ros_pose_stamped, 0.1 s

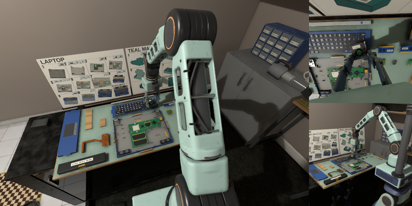R 574 -5 82, 1 0 -100, 29 -96 0, 55. Base. Camera -2 117 685, 68 -16 -72, -23 -97 0
pose: {position: {x: 0.5739, y: -0.0048, z: 0.0821}, orientation: {x: 0.989, y: 0.145, z: 0.002, w: 0.001}}
gripper: {position: 0.0546}
base: {forward: 0.0000, left: 0.0000, turn_left: 0.000}

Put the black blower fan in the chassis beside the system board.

pose: {position: {x: 0.5403, y: 0.0381, z: 0.0826}, orientation: {x: 0.993, y: 0.114, z: 0.001, w: -0.004}}
gripper: {position: 0.0450}
